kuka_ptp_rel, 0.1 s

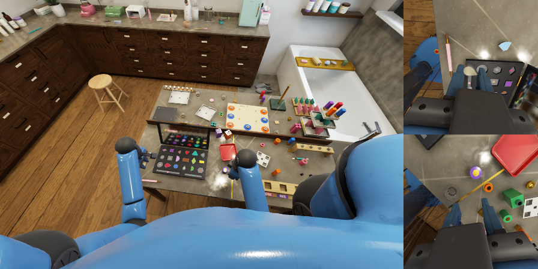R joints 0 -23 135 0 -108 -46, 299 -214 132, 8 0 -100, 72 -69 6, 42. L joints 3 0 112 0 -110 61, 437 238 117, 4 0 -100, 90 -43 4, 27. Torso joints 802. Base. Camera 98 -12 864, 53 -10 -84, -18 -98 0

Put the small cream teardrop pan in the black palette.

R: PTP_REL {A1 -0.06, A2 -0.01, A3 0.01, A4 -0.02, A5 0.00, A6 0.05}
L: PTP_REL {A1 -4.04, A2 0.31, A3 -1.59, A4 0.25, A5 0.06, A6 7.45}
L: GRIP(22.8)
